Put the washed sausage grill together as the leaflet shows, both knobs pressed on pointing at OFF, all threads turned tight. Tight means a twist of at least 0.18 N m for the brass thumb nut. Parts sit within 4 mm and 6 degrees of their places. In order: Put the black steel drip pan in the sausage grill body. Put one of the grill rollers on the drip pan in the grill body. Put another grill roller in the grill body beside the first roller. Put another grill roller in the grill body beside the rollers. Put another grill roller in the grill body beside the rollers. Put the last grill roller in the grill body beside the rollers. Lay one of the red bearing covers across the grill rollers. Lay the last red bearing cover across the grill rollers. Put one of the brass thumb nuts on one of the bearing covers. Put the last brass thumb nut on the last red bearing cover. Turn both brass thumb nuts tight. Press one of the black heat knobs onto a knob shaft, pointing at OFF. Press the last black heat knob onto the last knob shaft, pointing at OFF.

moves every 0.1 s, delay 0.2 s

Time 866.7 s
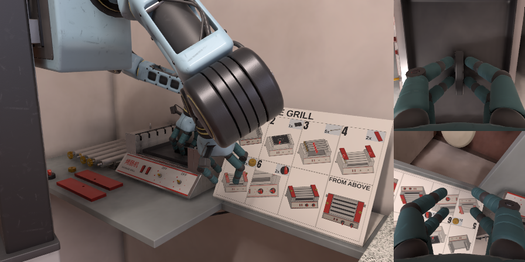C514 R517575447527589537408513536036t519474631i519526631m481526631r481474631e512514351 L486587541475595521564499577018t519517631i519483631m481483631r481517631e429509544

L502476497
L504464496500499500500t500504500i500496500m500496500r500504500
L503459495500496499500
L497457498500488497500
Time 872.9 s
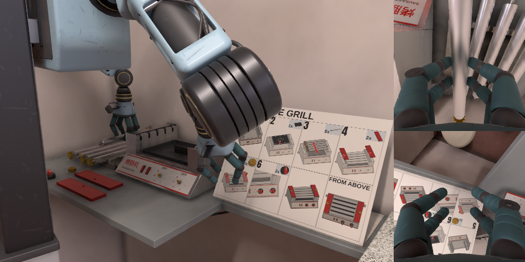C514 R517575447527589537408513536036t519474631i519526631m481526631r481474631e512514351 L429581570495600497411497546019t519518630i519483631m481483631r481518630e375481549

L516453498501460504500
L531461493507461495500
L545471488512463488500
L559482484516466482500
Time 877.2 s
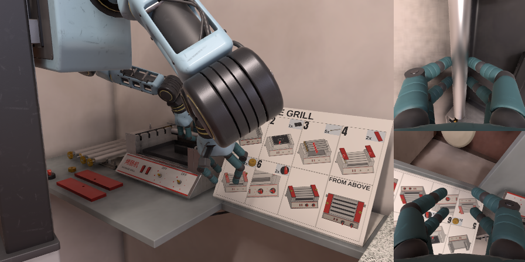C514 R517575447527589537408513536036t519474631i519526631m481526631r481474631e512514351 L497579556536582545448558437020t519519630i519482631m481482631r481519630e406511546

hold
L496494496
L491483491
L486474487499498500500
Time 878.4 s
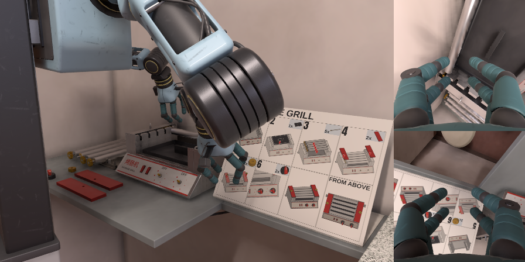C514 R517575447527589537408513536036t519474631i519526631m481526631r481474631e512514351 L478558552522588542478546414029t519522631i519477631m481477631r481523631e395501550

L427489523485459498500
L429506525485460498500
L434524527486462499500
L441540529488465501500
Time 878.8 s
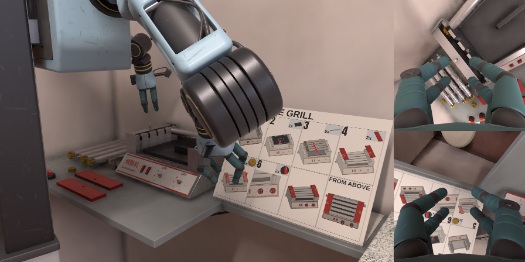C514 R517575447527589537408513536036t519474631i519526631m481526631r481474631e512514351 L454552558507594533521531407029t519523631i519477631m481477631r481523631e378484550

L450552529490469502500
L457559527492472503500
L464564525493474504500
L470560520495477504500
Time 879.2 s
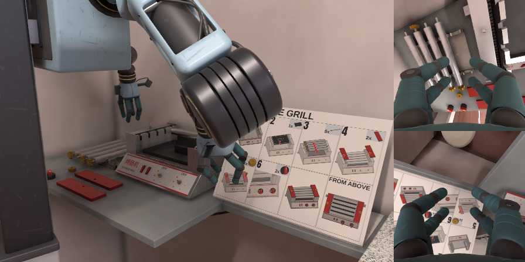C514 R517574447527589537408513536036t519474631i519526631m481526631r481474631e512515351 L435566567497598520556518419029t519523631i519477631m481477631r481523631e371472547

L479550514497481504500
L487534508499487503500
L494518503500493502500
hold
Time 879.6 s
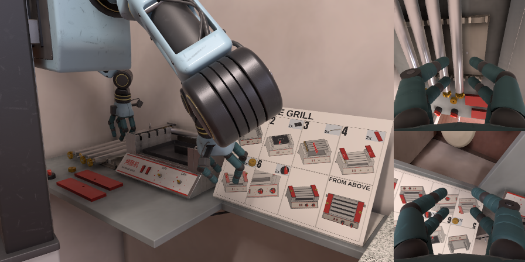C514 R517574447527589537408513536036t519474631i519526631m481526631r481474631e512514351 L425585573488599511574516435029t519523631i519477631m481477631r481523631e374482548

hold
hold
hold
hold
hold
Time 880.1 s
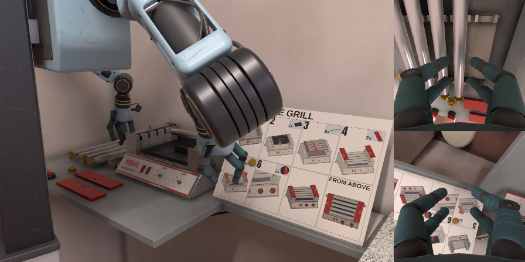C514 R517575447527589537408513536036t519474631i519526631m481526631r481474631e512514351 L424588574487598511576517438029t519523631i519477631m481477631r481523631e375485548

L501499499
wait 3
L498511501
L497522503
L496529503
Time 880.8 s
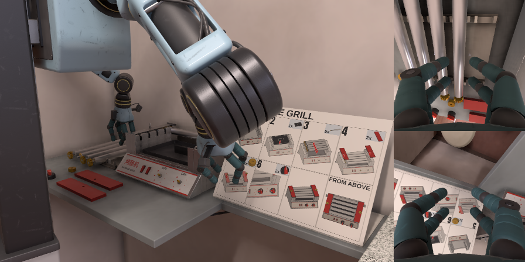C514 R517575447527589537408513536036t519474631i519526631m481526631r481474631e512515351 L424588574487598511576517438029t519523631i519477631m481477631r481523631e375486548

L496529503
L496525502
L496520501
L498512500
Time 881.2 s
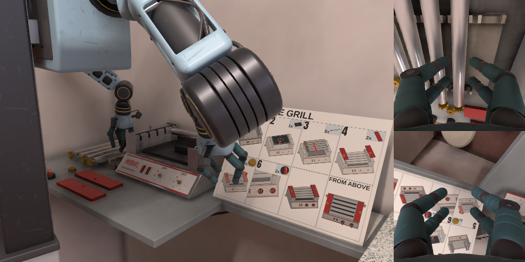C514 R517575447527589537408513536036t519474631i519526631m481526631r481474631e512515351 L424596575487599511576517438029t519523631i519477631m481477631r481523631e378491548

L499506499
hold
Lt500496500i500504500m500504500r500496500
hold
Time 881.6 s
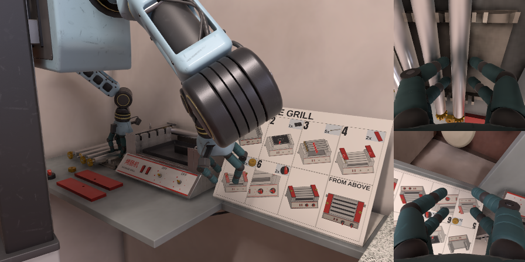C514 R517575447527589537408513536036t519474631i519526631m481526631r481474631e512514351 L423601576487598511576517438029t519523631i519477631m481477631r481523631e379495547

Lt500496500i500504500
Lt500496500i500504500m500501500r500496500
Lt500501500i500499500m500499500
Lt500495498i500507498m500508498r500493498
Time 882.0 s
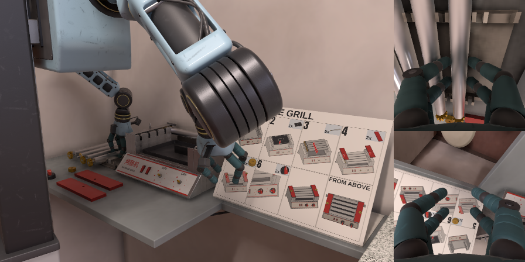C514 R517575447527589537408513536036t519474631i519526631m481526631r481474631e512514351 L423602576487598511576517438023t519519631i519480631m481479631r481519631e379495547

Lt500486494i500523491m500523491r500479491
Lt500477489i500535481m500535481r500467482
Lt500476488i500537478m500537478r500465479
Lm500536479
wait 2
L500484499t500477489
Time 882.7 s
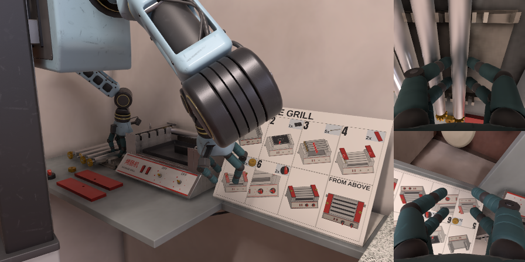C514 R517575447527589537408513536036t519474631i519526631m481526631r481474631e512515351 L423602576487598511576517438018t519517630i519482630m481482630r481517630e379495547

L500470499
L501459498501504500500
L503455495502509500500
L509447490504515500500
L517438484506520501500
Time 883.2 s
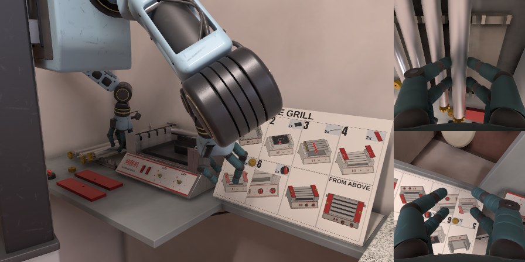C514 R517575447527589537408513536036t519474631i519526631m481526631r481474631e512514351 L423594576487598512576517437018t519517630i519482630m481482630r481517630e377490548

L525432478508524502500
L532430474510527503500
L539431472510529504500
L545436472510531504500
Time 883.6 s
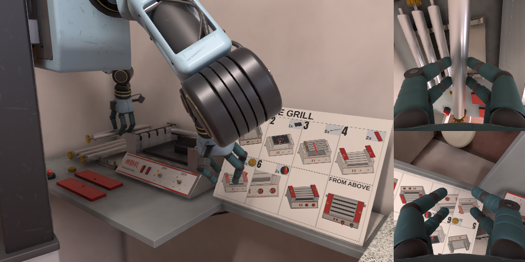C514 R517575447527589537408513536036t519474631i519526631m481526631r481474631e512515351 L428576572489597520561522424018t519517630i519482630m481482630r481517630e373478548

L554446472509534504500
L562459472507537504500e528537510
L570478473504539503500e540546511
L574496474503541502500e547549508
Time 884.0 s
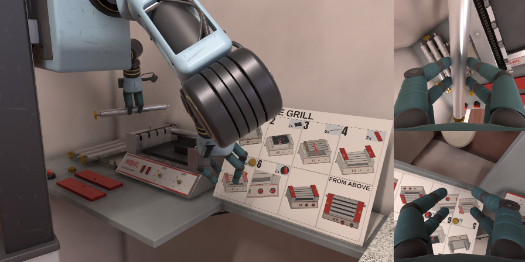C514 R517575447527589537408513536036t519474631i519526631m481526631r481474631e512515352 L442554564495594534531534411018t519517630i519482630m481482630r481517630e374477548

L574514475502541501500
L571527475502540500500
L565536475502539499500
L557541476503536499500
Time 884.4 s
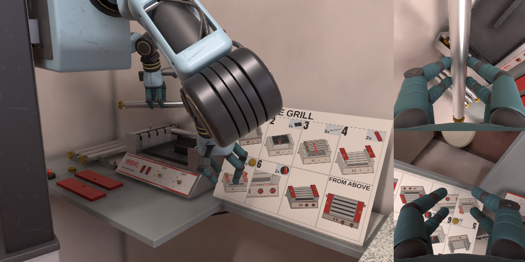C514 R517575447527589537408513536036t519474631i519526631m481526631r481474631e512514352 L466551557508593537488538408018t519517630i519482630m481482630r481517630e388492552

L542538481504531499500
L527531487504523499500
L513520493503515499500
hold
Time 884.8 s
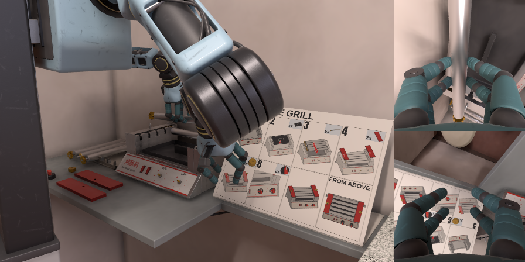C514 R517575447527589537408513536036t519474631i519526631m481526631r481474631e512514351 L487563550522592533452540422018t519517630i519482630m481482630r481517630e401504550

hold
hold
hold
L499499499
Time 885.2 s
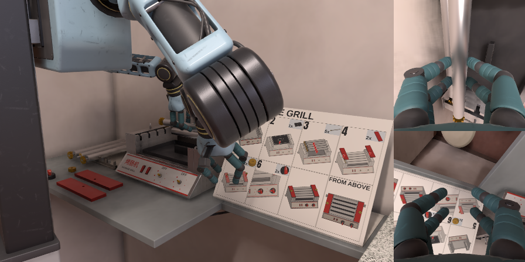C514 R517575447527589537408513536036t519474631i519526631m481526631r481474631e512514351 L491568548527591533442542430018t519517630i519482630m481482630r481517630e402506549

hold
hold
hold
L498499499t500478490
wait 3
L500510500
L500520500
L499524500
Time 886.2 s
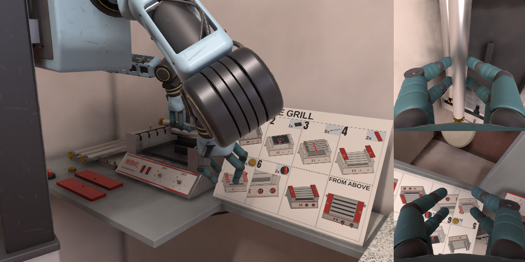C514 R517575447527589537408513536036t519474631i519526631m481526631r481474631e512514351 L490569548527591533443542430018t519517630i519482630m481482630r481517630e402506549

L499520500
L499515500
L499512499
L499508499
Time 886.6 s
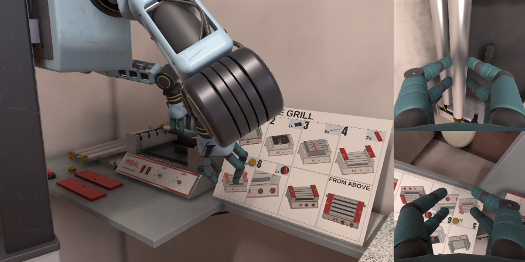C514 R517575447527589537408513536036t519474631i519526631m481526631r481474631e512514351 L490575549527591533443542430018t519517630i519482630m481482630r481517630e403509547

hold
L498501499
hold
hold
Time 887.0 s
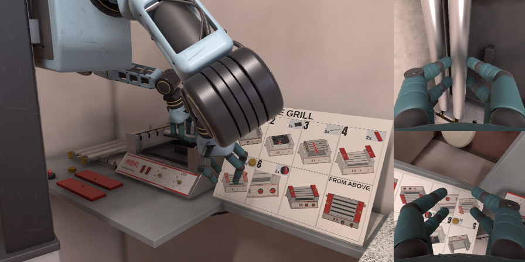C514 R517575447527589537408513536036t519474631i519526631m481526631r481474631e512514351 L491579549527591533443542430018t519517630i519482630m481482630r481517630e403510546

Lt500489496i500520491m500520492r500481492
Lt500501500i500501500m500501500r500501500
Lt500502500i500498500m500498500r500502500
L499500499t500502500i500498500m500498500r500502500
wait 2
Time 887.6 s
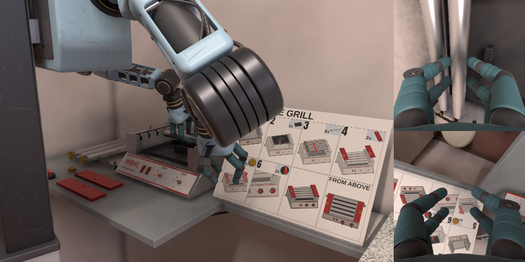C514 R517575447527589537408513536036t519474631i519526631m481526631r481474631e512514351 L490579549527591533443542430022t519519630i519480631m481480631r481519630e403510546

L498493497
L494481493m500501499e497491505
L489471491501502502500
L486468492502506505500t500501500i500499500m500499500r500502500
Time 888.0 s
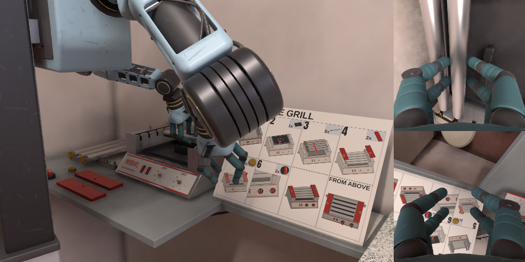C514 R517575447527589537408513536036t519474631i519526631m481526631r481474631e512514351 L490579548527591533443542430025t519520630i519479631m481479631r481520630e403510546

L477468499503511509500t500502501
L466466508505518514500t500502501r500503501
L452466519506523518500t500502501i500499500
L442469528507526520500m500499500
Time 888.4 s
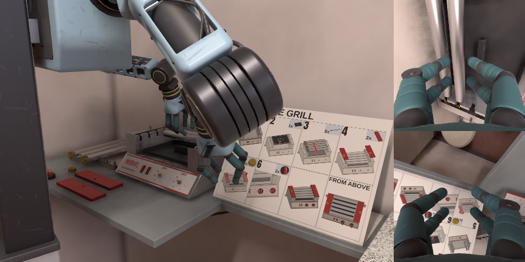C514 R517575447527589537408513536036t519474631i519526631m481526631r481474631e512514351 L486569546525591533437541434026t519520630i519478631m481479630r481521630e400505549

L435475534508529521500
L431482537509531522500t500501500
L431491538509533523500
L432501537508534524500
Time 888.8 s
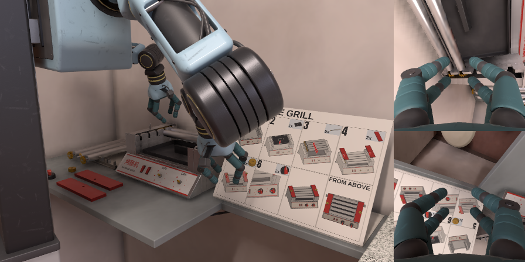C514 R517575447527589537408513536036t519474631i519526631m481526631r481474631e512514351 L469559553515593534414529458028t519522631i519478631m481478631r481523631e387492552

L435513535505534525500
L439525532501534526500
L444536529497533527500
L448545526492532528500
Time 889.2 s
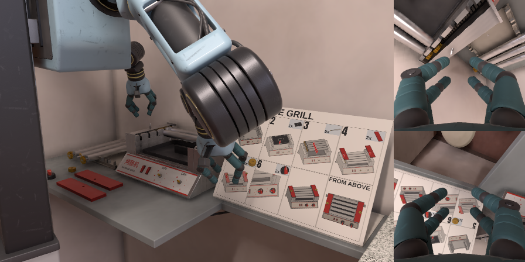C514 R517575447527589537408513536036t519474631i519526631m481526631r481474631e512514351 L446559565505592538400507496029t519523631i519478631m481478631r481523631e374477548

L454550523489530527500
L459553520486527526500
L467549517487524522500
L476540512489519517500
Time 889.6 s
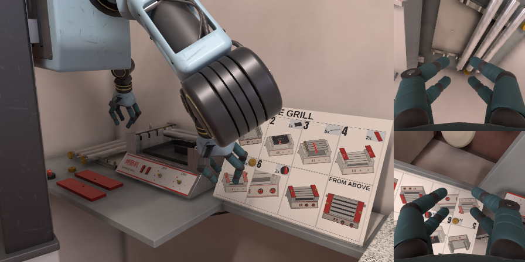C514 R517574447527589537408513536036t519474631i519526631m481526631r481474631e512514351 L428572574489594532408478533029t519523631i519478631m481478631r481523631e372476547

L485527507493513511500
L493514502496507506500
hold
hold
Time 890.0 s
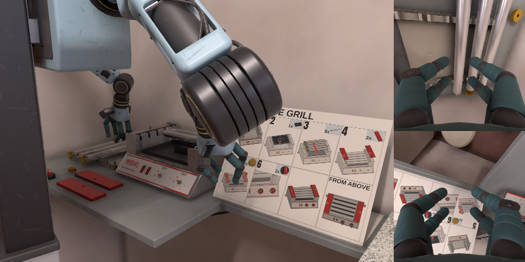C514 R517575447527589537408513536036t519474631i519526631m481526631r481474631e512514351 L418587579475594522425467557029t519523631i519478631m481478631r481523631e377485549

hold
hold
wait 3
L500499499
hold
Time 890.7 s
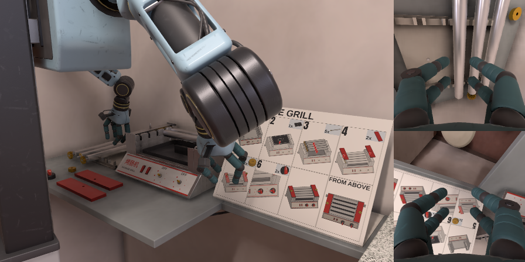C514 R517575447527589537408513536036t519474631i519526631m481526631r481474631e512514351 L418588579474594522427466560029t519523631i519478631m481478631r481523631e377486549

hold
L498511503
L495522506
L493528507
L492528507
L493524505
L494519503
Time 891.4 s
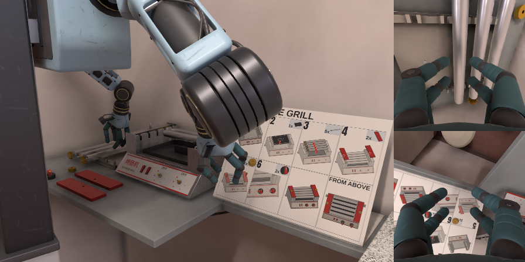C514 R517575447527589537408513536036t519474631i519526631m481526631r481474631e512514351 L417594581474594521427466559029t519523631i519478631m481478631r481523631e379490549

L496511502
hold
L499501499
Lt500495500i500504500m500504500r500495500
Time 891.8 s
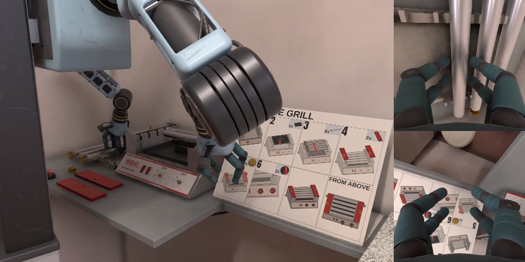C514 R517575447527589537408513536036t519474631i519526631m481526631r481474631e512514351 L414601582474594521427466560029t519523631i519478631m481478631r481523631e381494549

hold
Lt500495500i500504500r500495500
Lt500501500i500504500m500501500r500499500
Lt500491497i500514496m500513496r500485495
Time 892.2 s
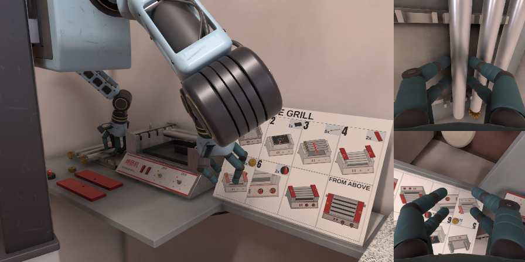C514 R517575447527589537408513536036t519474631i519526631m481526631r481474631e512514351 L414602583474594522427466560024t519520631i519480631m481480631r481520631e381494548

Lt500481492i500527487m500527487r500472486
Lt500474487i500536478m500537479r500462477
Li500536478m500536479
Lr500464478
hold
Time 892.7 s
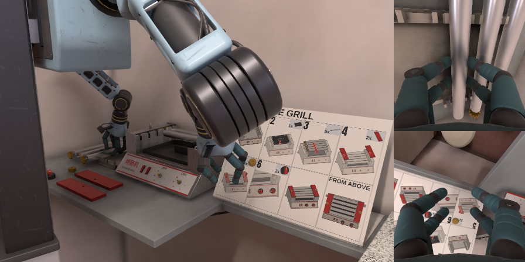C514 R517575447527589537408513536036t519474631i519526631m481526631r481474631e512514351 L414602583474594522427466559019t519517630i519482631m481482630r481517631e381494548

Lt500477489
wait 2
L500485499
L500470499
L502460498500504500500
L505457495499509500500
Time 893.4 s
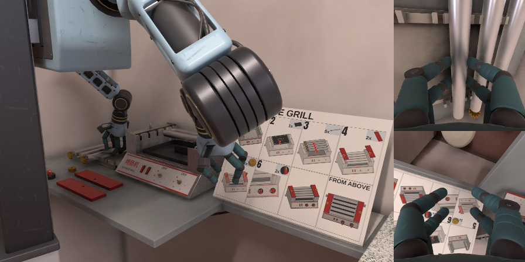C514 R517575447527589537408513536036t519474631i519526631m481526631r481474631e512514351 L414601582474594522427466560019t519517630i519482631m481482630r481517631e381493549

L514451489499516499500
L523443483499522500500
L534439476500526500500
L541438471501529500500
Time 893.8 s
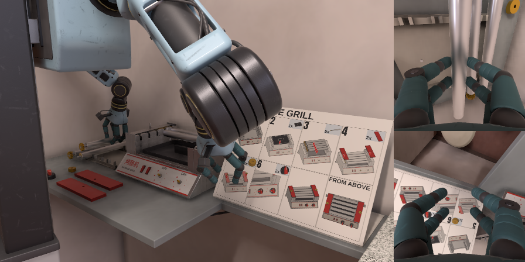C514 R517575447527589537408513536036t519474631i519526631m481526631r481474631e512514351 L416587582476594523432467566019t519517630i519482631m481482630r481517631e376484549

L547442467503531500500
L552447464504532499500
L557457460506534498500
L561466458507536497500
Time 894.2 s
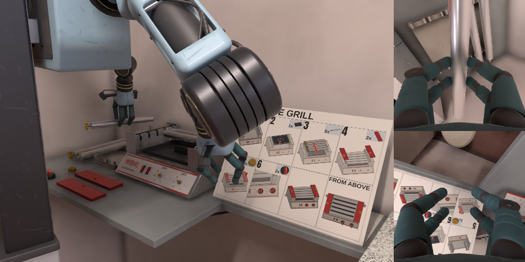C514 R517575447527589537408513536036t519474631i519526631m481526631r481474631e512514351 L429567574485594531456466583019t519517630i519482631m481482630r481517631e372476548

L564479456508538497500e527528509
L566491455508539498500e535535510
L567504455506539499500
L566515456503539501500
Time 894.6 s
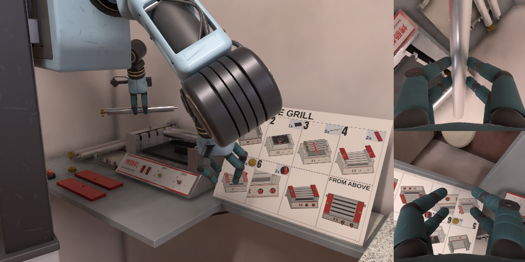C514 R517575447527589537408513536036t519474631i519526631m481526631r481474631e512514352 L449555562501591540491460591019t519517630i519482631m481482630r481517631e377481550

L561524459500538503500
L554530463499536504500
L541530471500530503500
L527525480500523502500
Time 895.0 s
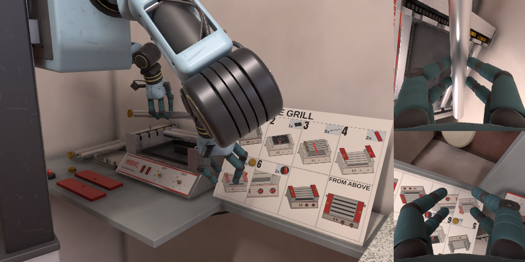C514 R517575447527589537408513536036t519474631i519526631m481526631r481474631e512514351 L472559548518590540531456584019t519517630i519482631m481482630r481517631e392494552

L513517489500514501500
L504508495500507500500
hold
hold
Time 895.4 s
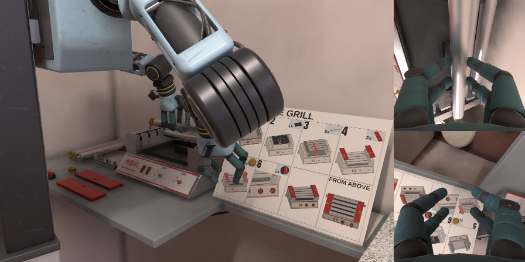C514 R517575447527589537408513536036t519474631i519526631m481526631r481474631e512514351 L484568541526591534556458571019t519517630i519482631m481482630r481517631e401501551

hold
Li500536477m500536478r500465479
hold
hold
L498500500
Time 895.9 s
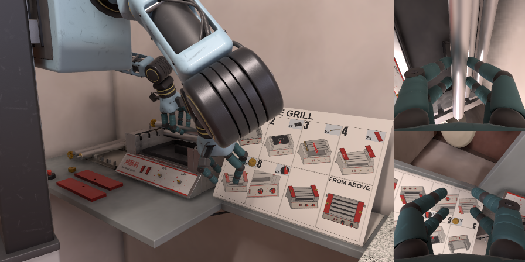C514 R517575447527589537408513536036t519474631i519526631m481526631r481474631e512514351 L484568541527590533557457570018t519517630i519482631m481482630r481517631e401501551

hold
hold
L499499499
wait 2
L500510500
L500519500
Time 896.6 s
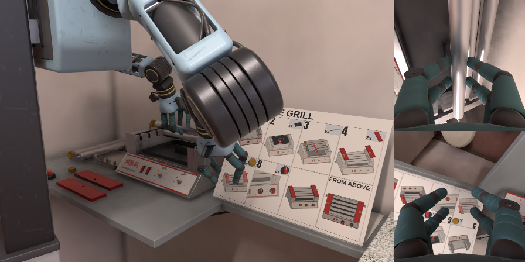C514 R517575447527589537408513536036t519474631i519526631m481526631r481474631e512514351 L484569541527590533557457570018t519517630i519482631m481482630r481517631e400501551

L500523500
L499520500
L499515499
L498512499
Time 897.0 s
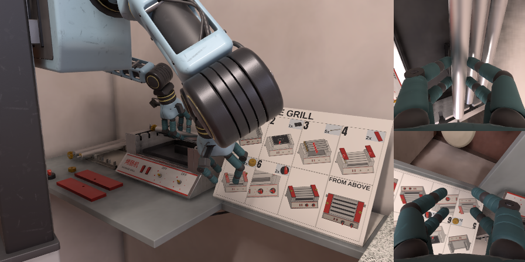C514 R517575447527589537408513536036t519474631i519526631m481526631r481474631e512514351 L484574541527591533557458570018t519517630i519482631m481482630r481517631e401503550

L499508499
hold
hold
hold
